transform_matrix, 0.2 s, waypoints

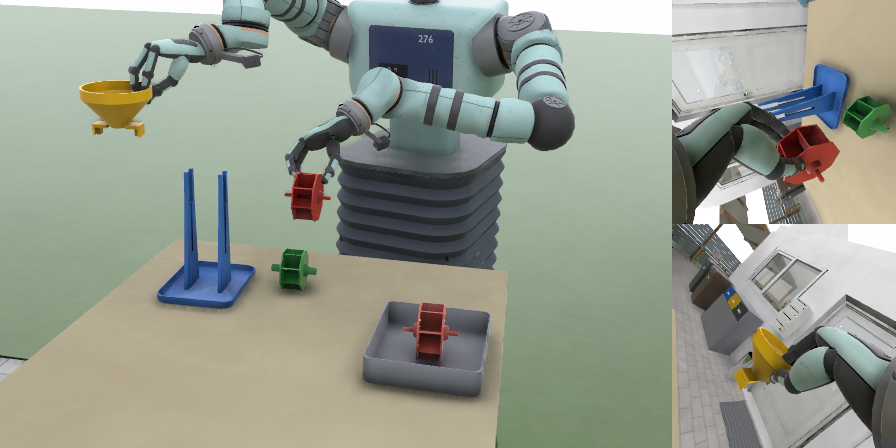R 767 -169 1140, 49 -27 -83, 71 -42 56, 0, tips 13 33 103, 18 41 105, 4 44 105. L 570 15 993, 73 19 -66, -25 97 0, 30, tips 13 -18 104, 17 -60 105, 3 -61 105. Base. Camera 1793 647 1366, -86 -41 -31, -44 90 3
right matrix: 0.504 0.715 0.485 0.767 0.864 -0.424 -0.273 -0.169 0.011 0.556 -0.831 1.140; gripper: 0.000; thumb: 0.013 0.033 0.103; index: 0.018 0.041 0.105; middle: 0.004 0.044 0.105
left matrix: -0.640 -0.246 0.728 0.570 -0.159 0.969 0.188 0.015 -0.752 0.005 -0.660 0.993; gripper: 0.030; thumb: 0.013 -0.018 0.104; index: 0.017 -0.060 0.105; middle: 0.003 -0.061 0.105
base: 0.000 0.000 0.000

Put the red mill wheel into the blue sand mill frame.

right matrix: 0.503 0.715 0.486 0.767 0.864 -0.424 -0.272 -0.168 0.012 0.556 -0.831 1.141; thumb: 0.023 0.079 0.060; index: 0.014 0.010 0.082; middle: 0.005 0.029 0.095
left matrix: -0.552 -0.254 0.794 0.583 -0.142 0.967 0.211 -0.018 -0.822 0.004 -0.570 1.031; gripper: 0.017; thumb: 0.015 -0.044 0.096; index: 0.017 -0.042 0.099; middle: 0.004 -0.051 0.102
